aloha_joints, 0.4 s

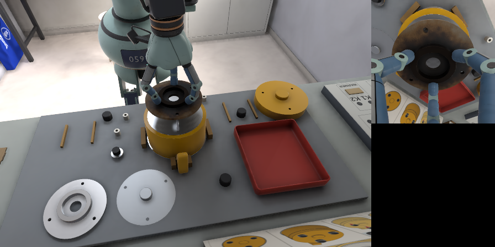R joints -10 22 103 -2 47 -99, 469 83 166, 1 0 -100, -34 94 0, 64, tips 0 -40 146, 35 20 146, -35 20 146. Torso joints 273. Base. Camera 881 52 518, -66 9 -74, 16 99 -2
[-0.171, 0.383, 1.793, -0.031, 0.819, -1.727, 0.45, 0.000, -0.040, 0.146, 0.035, 0.020, 0.146, -0.035, 0.020, 0.146, 0.273, 0.000, 0.000, 0.000]

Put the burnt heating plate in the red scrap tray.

[-0.266, 0.443, 1.634, -0.045, 0.924, -1.628, 0.35, 0.000, -0.023, 0.142, 0.016, 0.008, 0.140, -0.016, 0.007, 0.140, 0.273, 0.000, 0.000, 0.000]
